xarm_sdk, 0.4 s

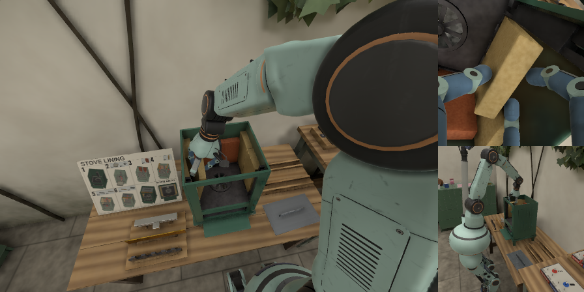R 389 209 377, -5 31 -95, 0 95 31, 40, tips 0 -32 146, 22 14 146, -23 14 146. Base. Head -10 49. Camera 48 196 875, 64 -12 -76, -18 -98 0
arm.set_servo_cartesian([388.7, 209.4, 377.2, 162.0, -2.8, -178.9])
arm.set_gripper_position(242)
arm.move_thumb(0.0, -31.5, 146.4)
arm.move_index(22.4, 14.1, 145.5)
arm.move_middle(-22.7, 14.0, 145.8)
base.move(0.0, 0.0, 0.0)
head.move(-10.4, 49.1)

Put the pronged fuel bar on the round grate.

arm.set_servo_cartesian([389.5, 213.0, 384.2, 154.0, -0.3, -179.6])
arm.set_gripper_position(249)
arm.move_thumb(0.0, -30.8, 146.5)
arm.move_index(23.8, 14.0, 146.4)
arm.move_middle(-24.2, 13.9, 146.9)
head.move(-10.6, 49.1)
